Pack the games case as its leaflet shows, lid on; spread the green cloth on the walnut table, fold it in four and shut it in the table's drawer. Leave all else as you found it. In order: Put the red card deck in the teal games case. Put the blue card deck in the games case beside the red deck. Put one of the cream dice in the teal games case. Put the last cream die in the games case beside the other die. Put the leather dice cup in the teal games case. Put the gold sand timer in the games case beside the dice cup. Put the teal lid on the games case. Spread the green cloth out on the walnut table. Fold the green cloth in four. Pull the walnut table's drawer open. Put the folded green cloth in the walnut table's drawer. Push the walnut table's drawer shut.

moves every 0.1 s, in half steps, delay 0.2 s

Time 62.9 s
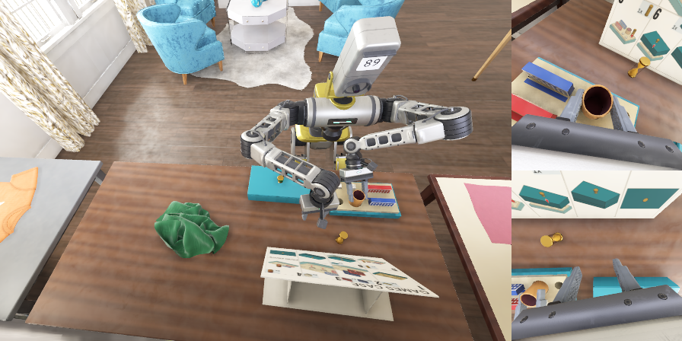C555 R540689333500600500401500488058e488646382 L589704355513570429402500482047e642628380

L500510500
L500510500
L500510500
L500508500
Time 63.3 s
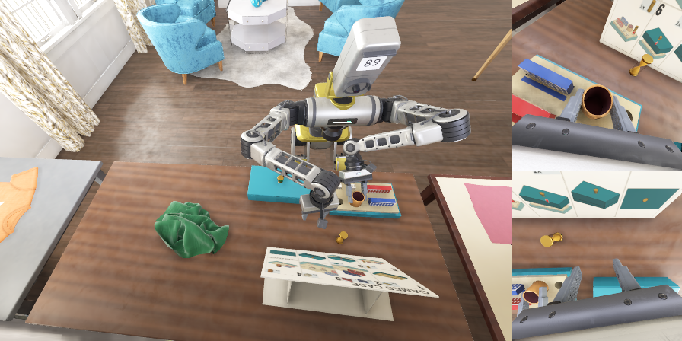C555 R540689333500600500401500488058e488646382 L589707355512570429402500482047e641629379

hold
hold
L500502500500500500511
hold
hold
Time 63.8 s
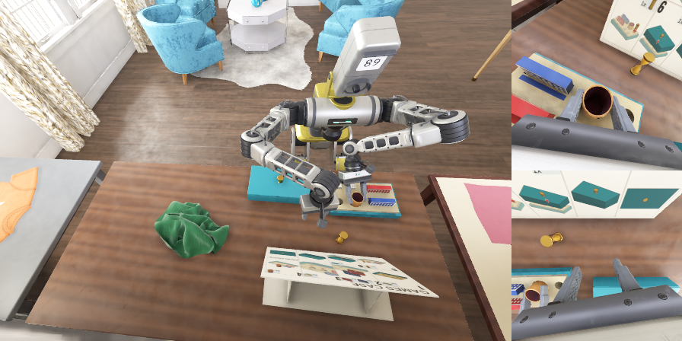C555 R540689333500600500401500488058e488646382 L589708355512570429402500483047e640630378

hold
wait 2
R520506492 L500486500
R545512482 L500470500502500501500
R574522472 L508452502504500500500e526470524
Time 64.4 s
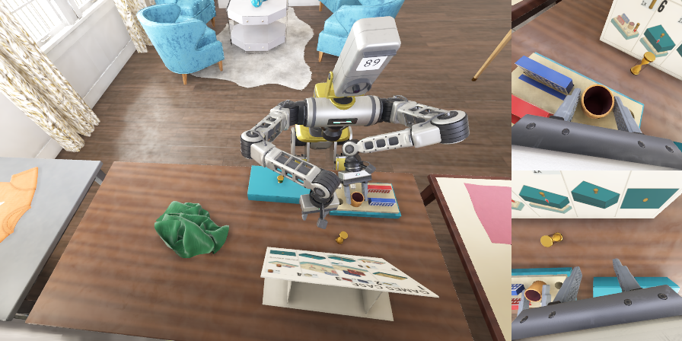C555 R540689333500600500401500488058e488646382 L589708355512570429402500483058e640630378

R593528466 L518442504506500501508
R593528466 L548450511512500504500
R580524469 L581464516516502504508
R558518478 L600470519519502503500
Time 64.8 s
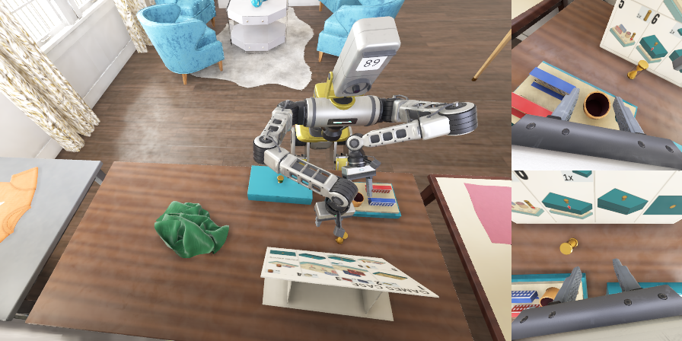C555 R554693327500600500401500488058e502648376 L591698356512572431402500482066e646625383

R535510488 L606474521521502504507
R514504494 L605474523521502504500e627532586
L607474522521500502507
L607474522521500502500
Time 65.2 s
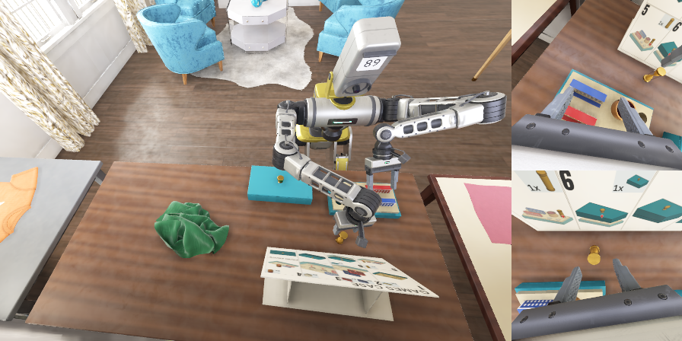C555 R567697322500600500401500488058e516650372 L611691359509581442401500484081e675627395

L607474522521502502508
L607474522521502502500
L608474520521500502507
R500500500 L610474521523500503500
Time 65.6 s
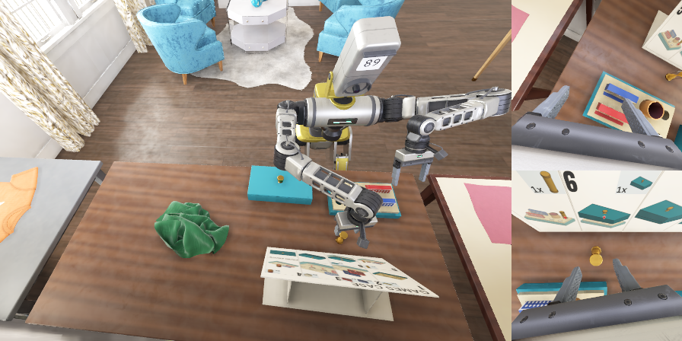C555 R567697321500600500401500488058e517650372 L634686364506589455401500486096e698639414

L607474522521500502506
L598476520520500501500
L581480516517500502500
L557484511512500499500
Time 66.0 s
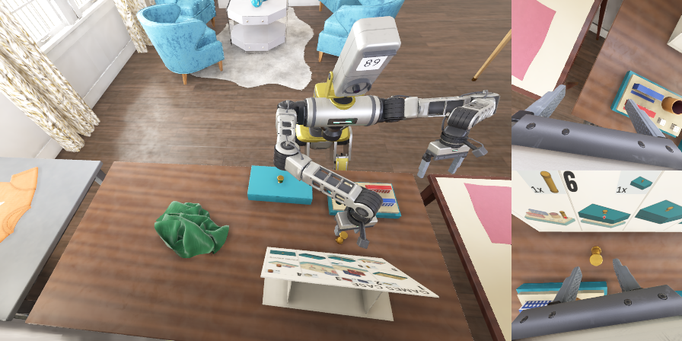C555 R567697321500600500401500488058e517650372 L657680369503595470401499487109e707654428

L537490507507500499500
hold
L506500501
hold
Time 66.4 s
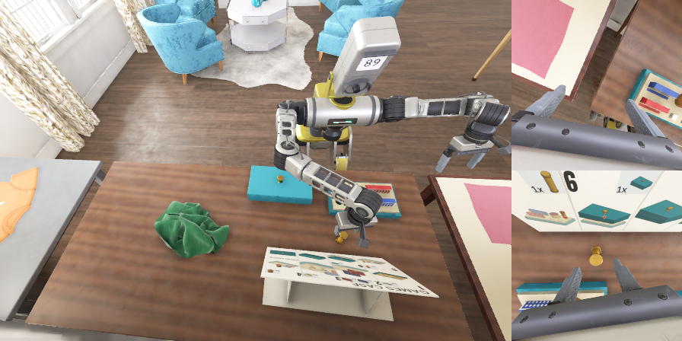C555 R567697321500600500401500488058e517650372 L670676371502598479401499488109e708658432

hold
hold
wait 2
R500520500
R502540501
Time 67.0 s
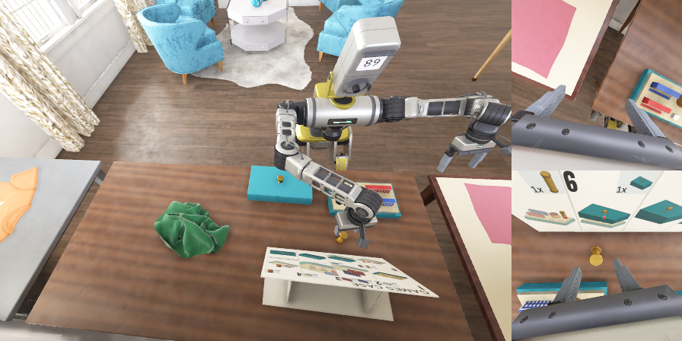C555 R567697321500600500401500488058e517650372 L671676371502598479401500488109e709658432

R502550501
R502546501500498500500
R500540500
R498534499
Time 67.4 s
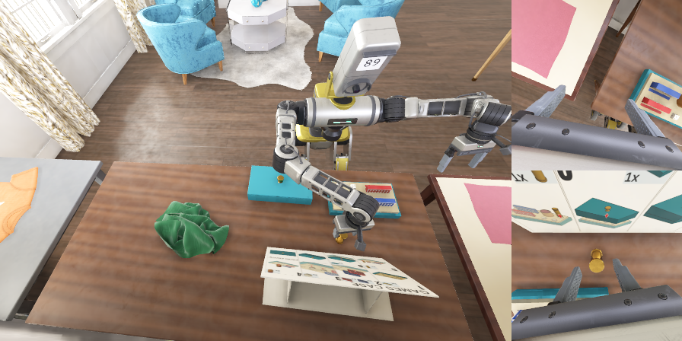C555 R568706321500600500401500488058e516653371 L671676371502598479401500488109e709658432

R498522499
R500514500
hold
hold
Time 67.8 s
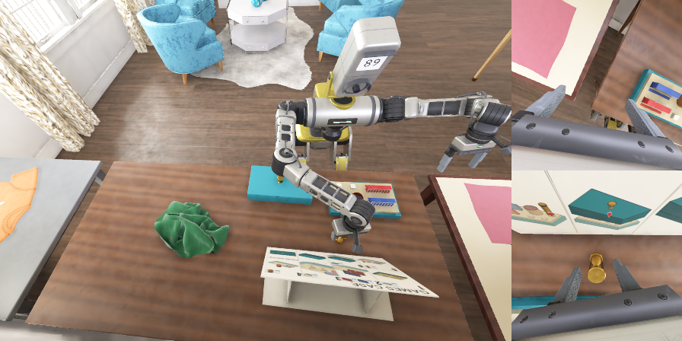C555 R568712321500600500401500488058e515657371 L671676371502598479401500488109e709658432

hold
R500500500500500500467
hold
hold
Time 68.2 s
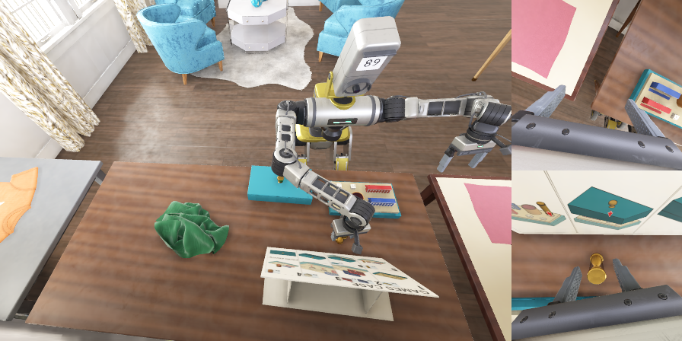C555 R568712321500600500401500488055e515657371 L671676371502598479401500488109e709658432

hold
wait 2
R500486500
R500470500500498500500
R502454510500496500500
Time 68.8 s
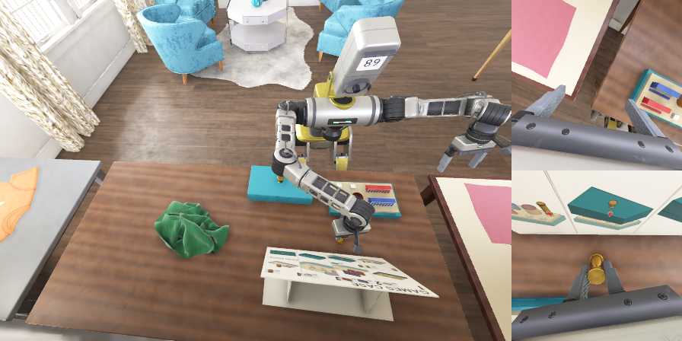C555 R568712321500600500401500488028e515657371 L671676371502598479401500488109e709658432

R503446526500492500500
R505448556500486500500e469462513
R510460588500480500500
R511468604500478500500 L500498500
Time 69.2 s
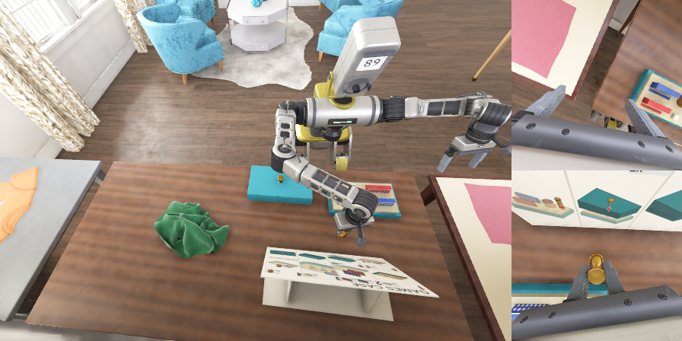C555 R568702325500600500401500483028e514653372 L671676371502598479401500488109e709658432

R512470606502478501500
R510476601502480501500
R509486589502480501500
R508508560503484499500
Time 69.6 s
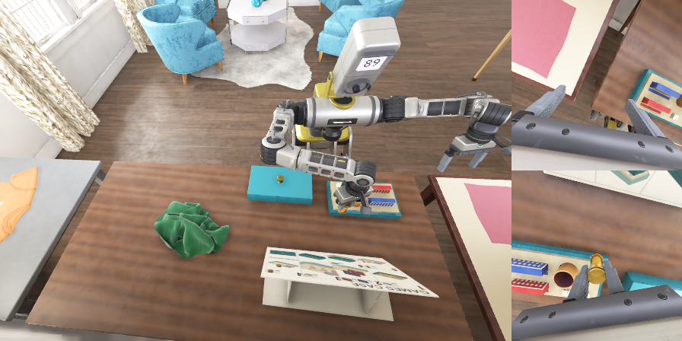C555 R571695347500600499406499467028e506647375 L671676371502598479401500488109e708658432

R505528527501492498500
R501530507501496498500
R499520502
R502510501502498501500
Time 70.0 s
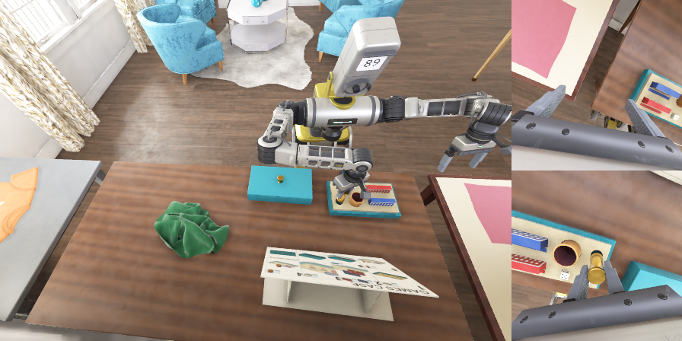C555 R573698358500600500409500458028e503647376 L671676371502598479401500488109e708658432

hold
hold
hold
hold
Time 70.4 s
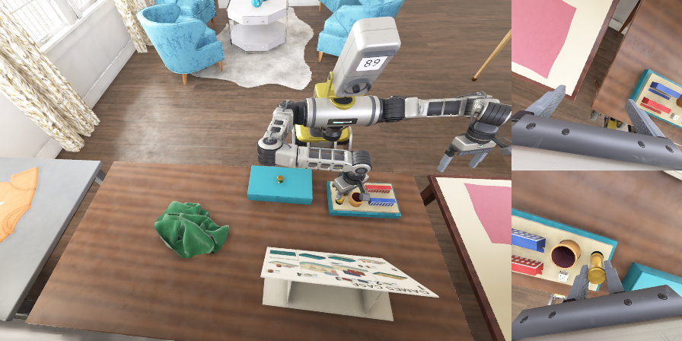C555 R573699358500600500410500457028e503648375 L671676371502598479401500488109e708658432

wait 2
R498502499
R498506499500502500500
R498508499
R500508500
R500510500
R500510500
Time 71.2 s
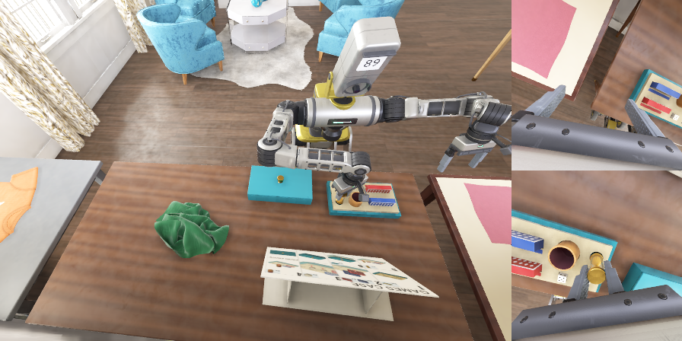C555 R572701358500600501409500458028e503649375 L671676371502598479401500488109e708658432

R500510500
R500510500
R500510500e500498500
R500510500
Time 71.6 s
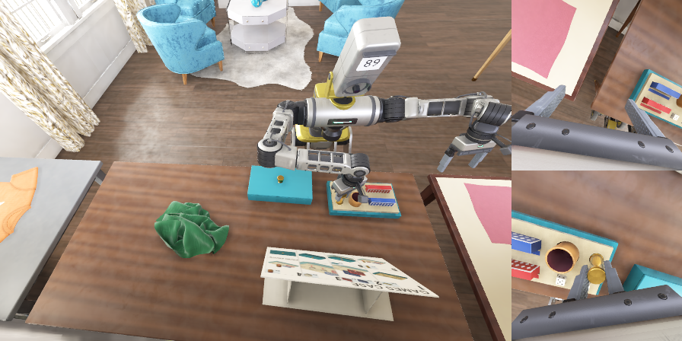C555 R572703358500600500409500458028e502650375 L671676371502598479401500488109e708658432

R499510502
R499512502
R500510500
R501510498
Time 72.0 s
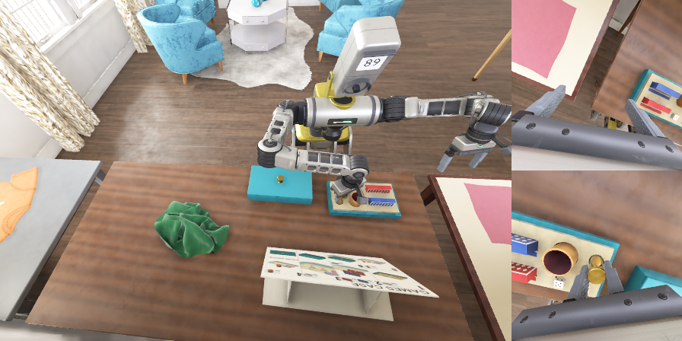C555 R572705358500600500409500458028e502650375 L671676371502598479401500488109e709658432

R501510498
R500510500
R500510500
R500510500
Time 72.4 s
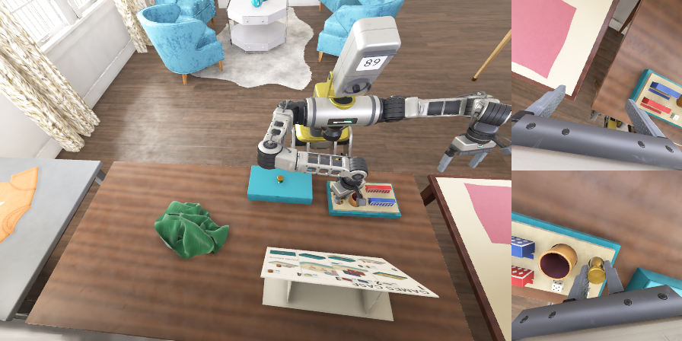C555 R572708358500600500409500458028e502651375 L671676371502598479401500488109e709658432

R500508500
hold
hold
hold
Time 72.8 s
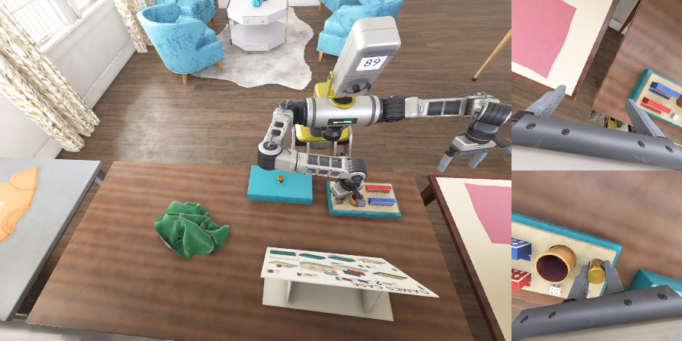C555 R572710358500600501409500458028e502652374 L671676371502598479401500488109e709658432

R500498500500500500511
hold
R500500500
hold
hold
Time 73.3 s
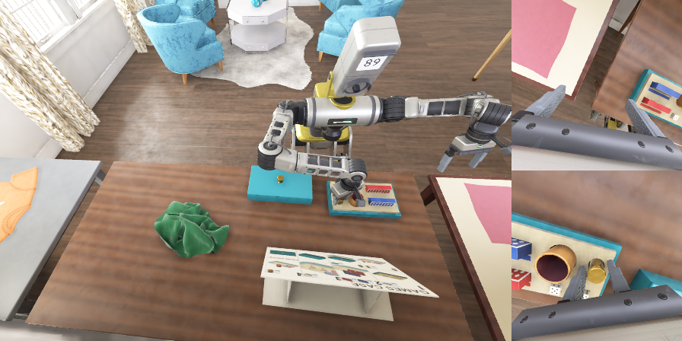C555 R573709358500600500409500458039e502652374 L671676371502598479401500488109e709658432

hold
R500486500
R497468501
R492452503
R480444508500500500504
R447452521
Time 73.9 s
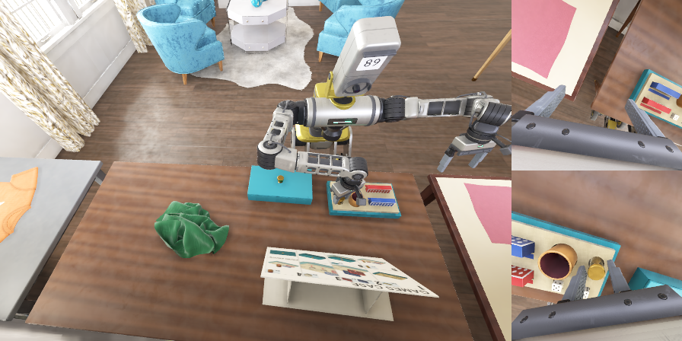C555 R572706358500600500409500458039e502651375 L671676371502598479401500488109e709658432

R416468534500502500508
R400480540e406494549
R395482541500502500512e403498561
R394482543e405506569 L500500500
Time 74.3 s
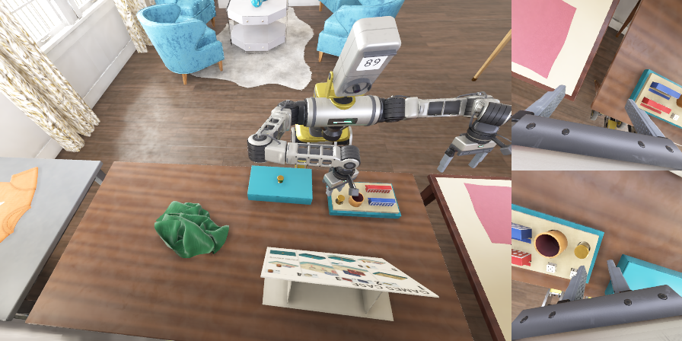C555 R562696363500600500409500459039e492647380 L671676371502598479401500488109e709658432

R391482544502500501504e408514577
R391484544501502503500e416518583
R395484541501502503503e425522588
R405484538e434524588
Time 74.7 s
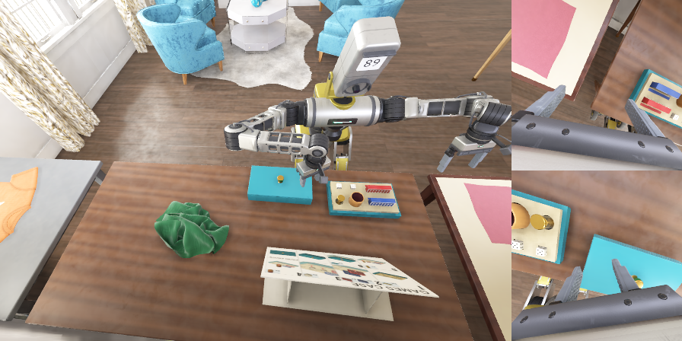C555 R539692372501600500409500459055e471648396 L671676371502598479401499488109e708658432

R419486533
R444490523
R466494514500500500500
R484498505
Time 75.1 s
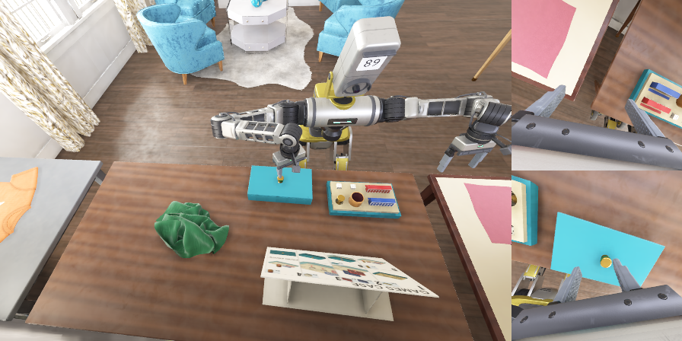C555 R518689381500600500408500460058e457653414 L671676371502598479401500488109e708658432

hold
hold
R500500500
hold
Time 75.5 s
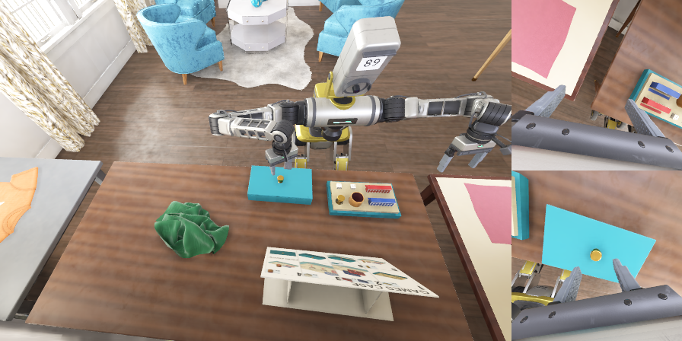C555 R514688383500600500408500460058e455655419 L671676371502598479401500488109e708658432

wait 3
R500524500
R501546498
R501554498
R501552498
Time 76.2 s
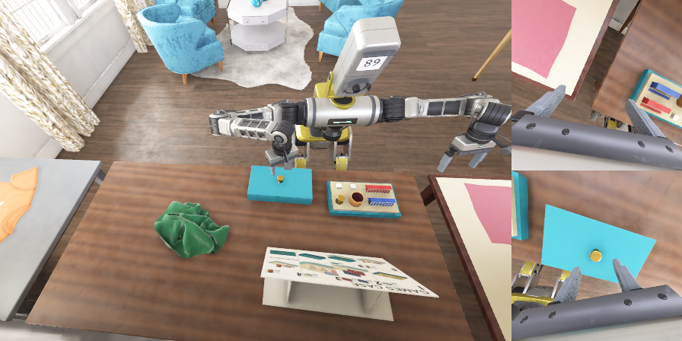C555 R514690383500600500408500460058e455656419 L671676371502598479401500488109e708658432

R500548500
R500540500
R500528500
R500516500
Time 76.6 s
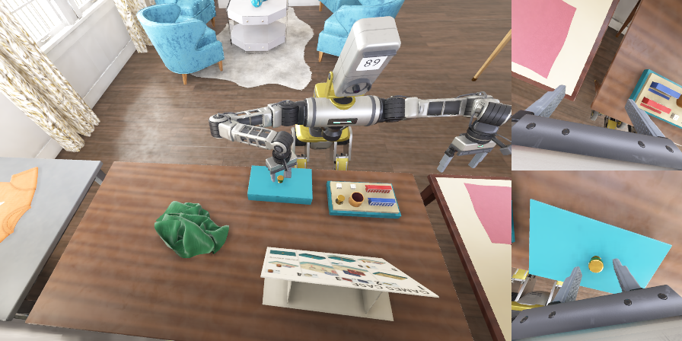C555 R514702383500600500408500460058e454660420 L671676371502598479401500488109e708658432

R500506500
hold
hold
R500500500500500500463
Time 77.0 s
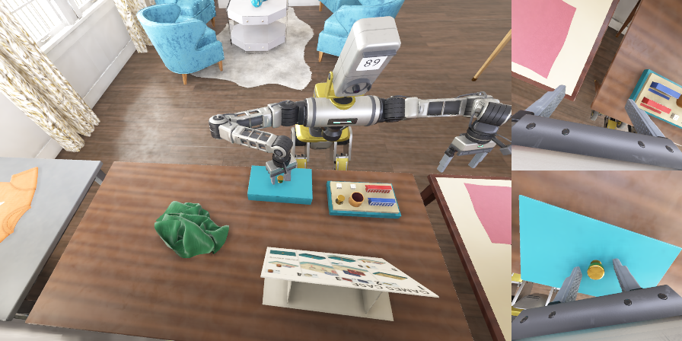C555 R514706382500600500408500460058e453661421 L671676371502598479401500488109e708658432

hold
hold
hold
hold
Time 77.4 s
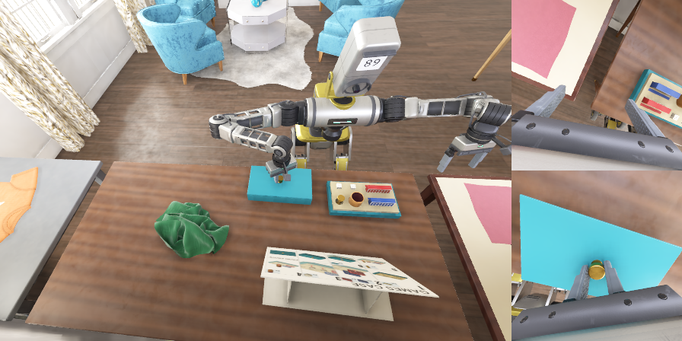C555 R514706383500600500408500460027e454661421 L671676371502598479401500488109e708658432

R500500500500500500493
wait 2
R500486500
R503468499
R511446496
R522430491e518464469
R546422483e535450444
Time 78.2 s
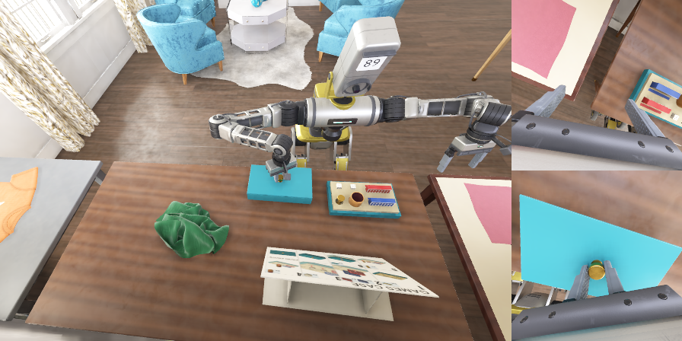C555 R514703382500600500408500460027e454660420 L671676371502598479401500488109e708658432

R571424475e551444425
R585434478e563442422
R590444485500498500500e566446430
R596462501e571452437
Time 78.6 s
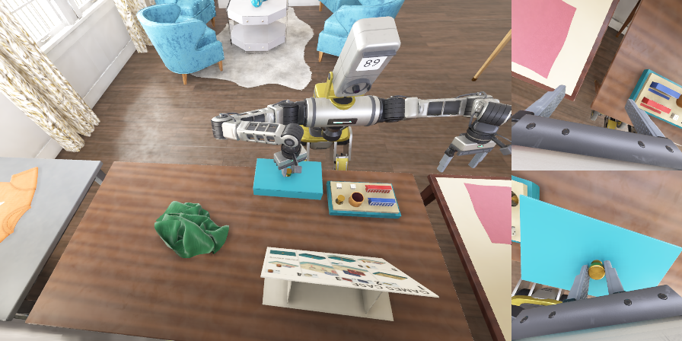C555 R523687379500600500408500460027e461651409 L671676371502598479401500488109e708658432

R602480515e575456444
R607492513e582460447
R608498503498498499500e590468449
R607504486e596478452
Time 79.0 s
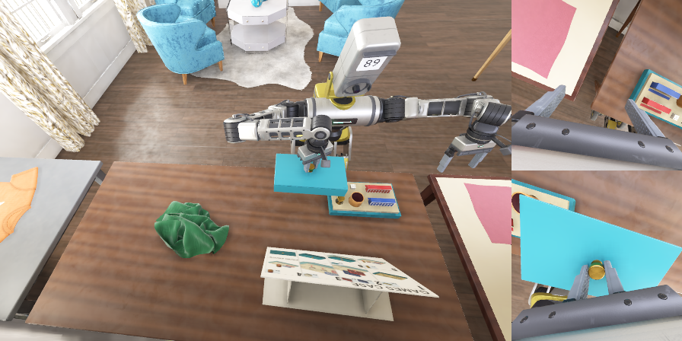C555 R544679378499600501408500460027e476640394 L671676371502598479401500488109e708658432

R606504470e600486456
R608504462e603492464
R608506458e606496472
R607506455498498499500e606500479
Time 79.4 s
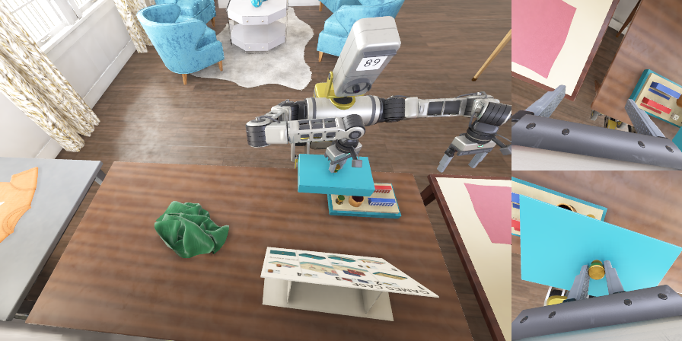C555 R568679375499600500409499459027e497634383 L671676371502598479401500488109e708658432

R602508457e601504486
R579520468e579512490
R548534479e546518492
R520540487e518520491
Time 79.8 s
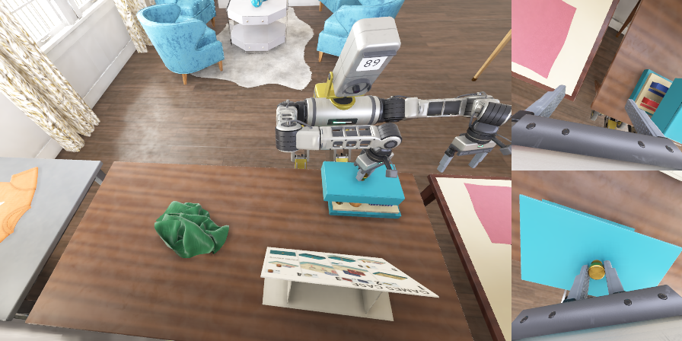C555 R591681366499600500409499458027e521634378 L671676371502598479401500488109e708658432

R505538494501498498500e502518492
R499532497
R498528499500500500500
R498518499
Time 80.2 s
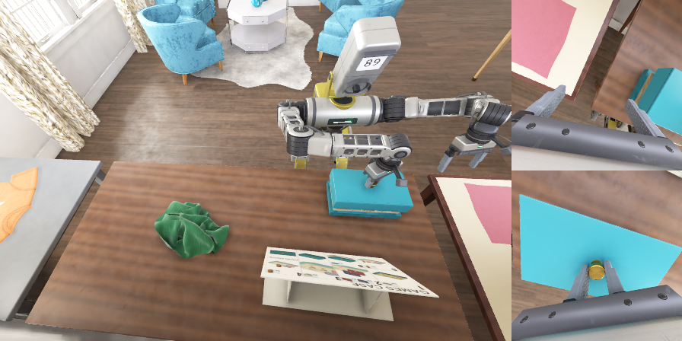C555 R598689363500600500409500458027e527638376 L671676371502598479401500488109e708658432

R498510499
hold
hold
hold
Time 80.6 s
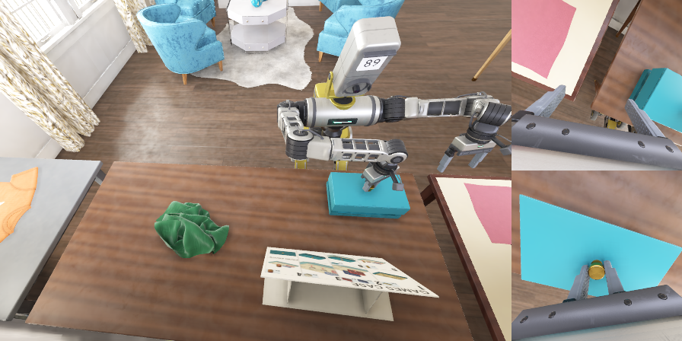C555 R598694363500600500409500458027e527640375 L671676371502598479401500488109e708658432

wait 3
R501500503
R501504503
R500508500
R500508500
R499508502
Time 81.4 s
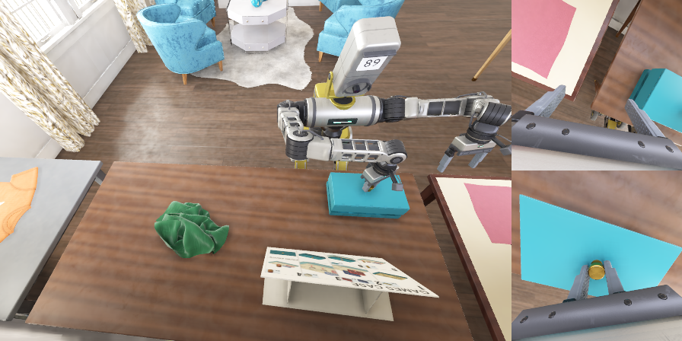C555 R598695363500600500409500458027e527641375 L671676371502598479401500488109e708658432

R501508503
R502508501
R500508500
R499506502
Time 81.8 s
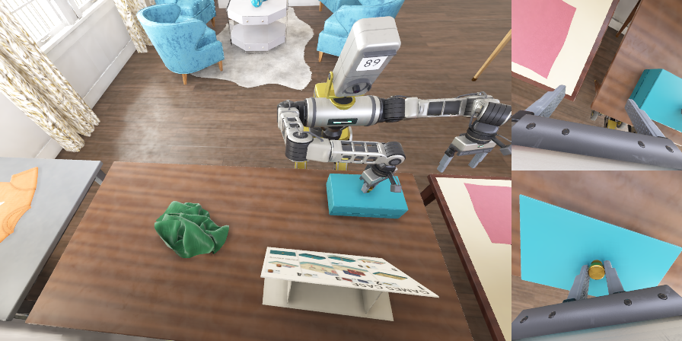C555 R598697364500600500409500458027e527642374 L671676371502598479401500488109e708658432

hold
hold
R500498500
hold
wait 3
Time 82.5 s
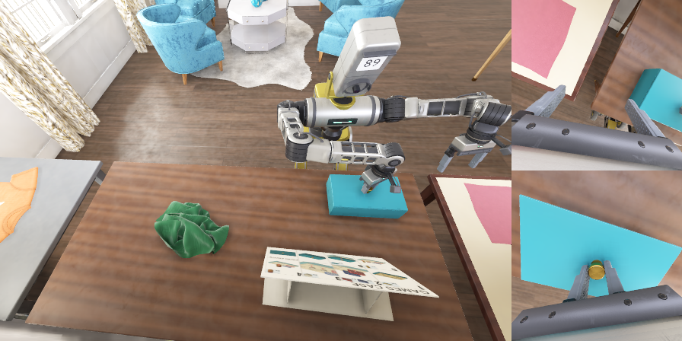C555 R598698363500600500409500458027e527642374 L671676371502598479401500488109e708658432

hold
R499500502500500500511
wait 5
R500498500 L500496500
R500490500e500490500 L500488500e500488500
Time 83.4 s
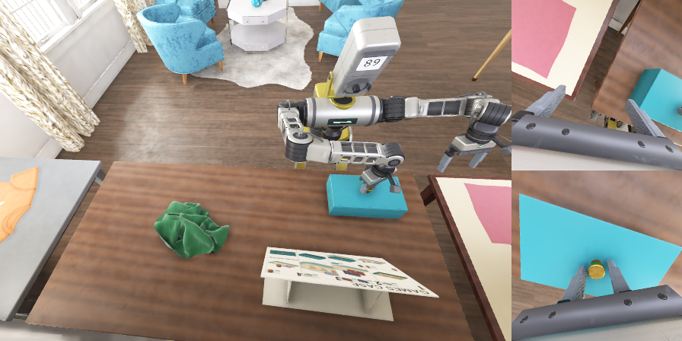C555 R598698364500600500409500458038e526642374 L671676371502598479401500488109e708658432

R500478500e500476500 L500478500e500476500
R500466500e500464500 L500468500e500466500
R500458500e500460500 L500460500e500460500
R500448500e499456502 L500450500e499454497
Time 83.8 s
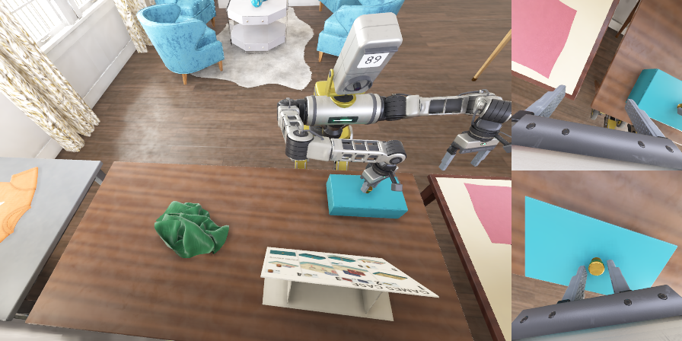C555 R598695364500600500409500458038e526640374 L671673371502598479401500488109e708655432

R500450500e499456502 L500450500e499456497
R500456500e500458500 L500456500e499458497
R500460500e500458500 L500460500e500458500
R500460500e500460500 L500460500e500458500
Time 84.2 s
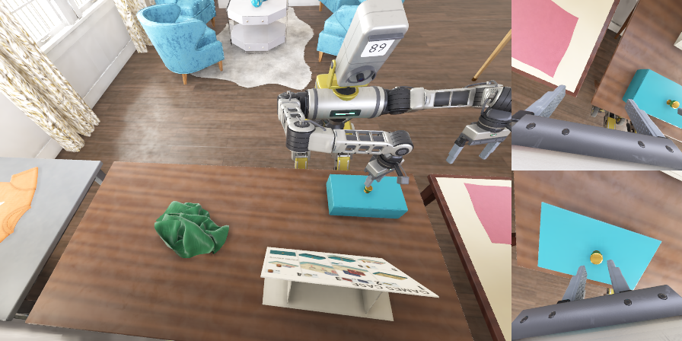C555 R598684364500600500409500458038e526630374 L671662371502598479401500488109e708646432

R500462500e500462500 L500462500e500462500
R501462498e500462500 L500460500e500462500
R500462500e500462500 L500462500e500462500
R500464500e500462500 L500464500e500462500
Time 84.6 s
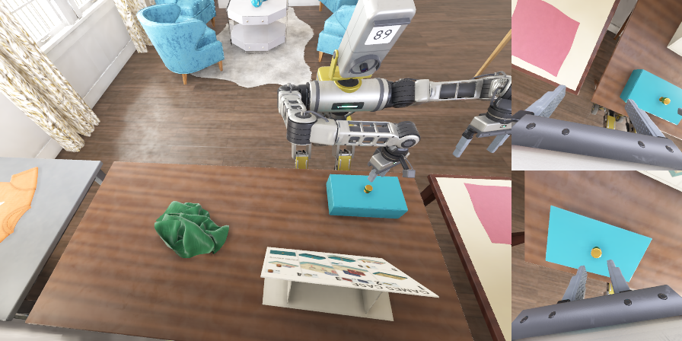C555 R598675364500600500409500458038e526621374 L671653371502598479401500488109e708637432

R500464500e500462500 L500464500e500462500
R500462500e500462500 L500460500e500462500
R500460500e500462500 L500460500e500462500
R500462500e500462500 L500464500e500462500
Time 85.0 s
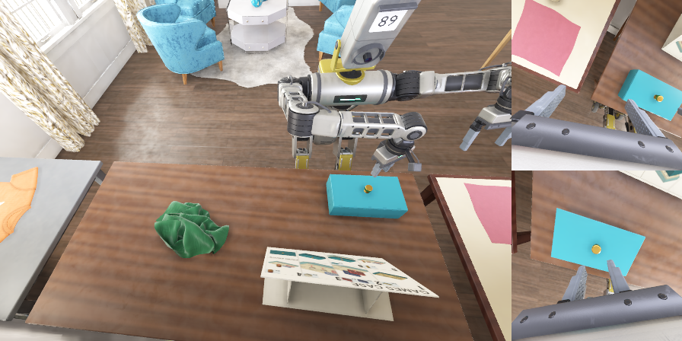C555 R598667364500600500409500458038e527613374 L671645371502598479401500488109e708629432

R500464500e500462500 L500464500e500462500
R500464500e500462500 L500462500e500462500
R500464500e500462500 L500462500e500462500
R500466500e498464499 L500468500e501464503
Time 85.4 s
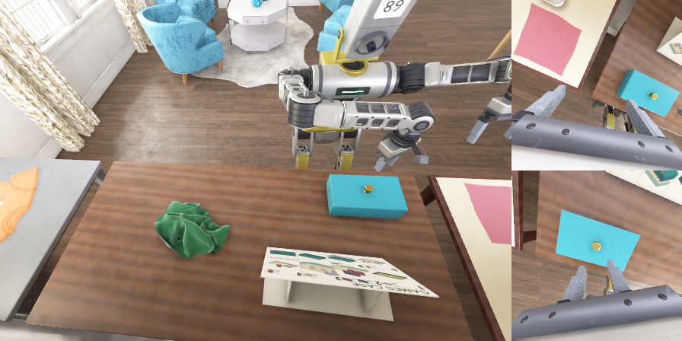C555 R598659364500600500409500458038e527605374 L671637371502598479401500488109e708620432

R500474500e499468497 L500476500e502470505
R500486500e499480497 L500486500e498482504
hold
hold
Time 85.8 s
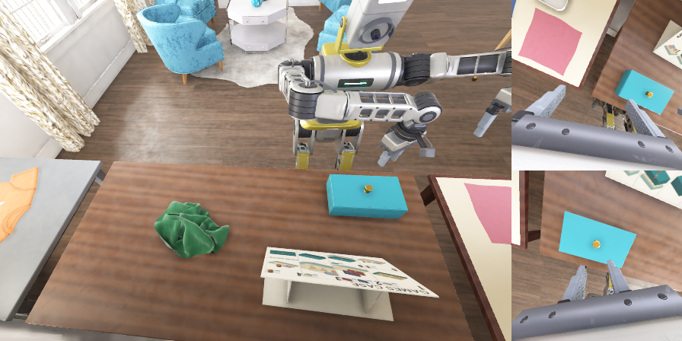C555 R598652364500600500409500458038e526597374 L671630371502598479401500488109e708613432

hold
hold
hold
B499500498
B498500493
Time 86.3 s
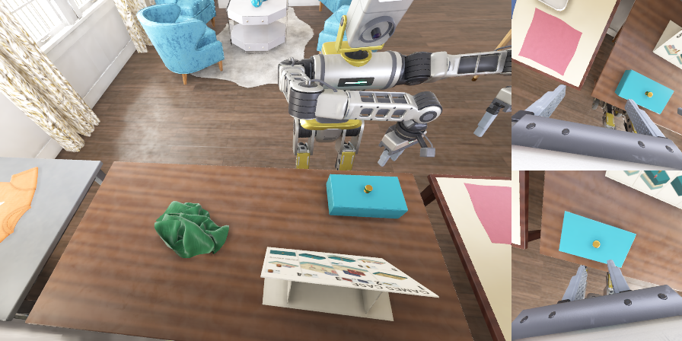C555 R598652364500600500409500458038e526596374 L671630371502598479401500488109e708612432

B495500486
B492500479
B489500472
B487501465
